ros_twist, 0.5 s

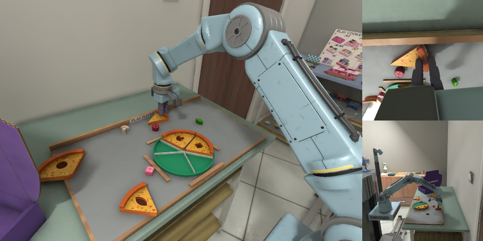R 683 -53 841, 0 0 -100, 18 -98 0, 11. Base. Camera 160 342 1240, 60 -58 -55, -65 -75 8

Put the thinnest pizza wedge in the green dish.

twist: {linear: {x: -0.008, y: 0.006, z: 0.050}, angular: {x: 0.00, y: 0.00, z: 0.10}}
gripper: {position: 0.008}
cmd_vel: {linear: {x: 0.000, y: 0.000}, angular: {z: 0.000}}
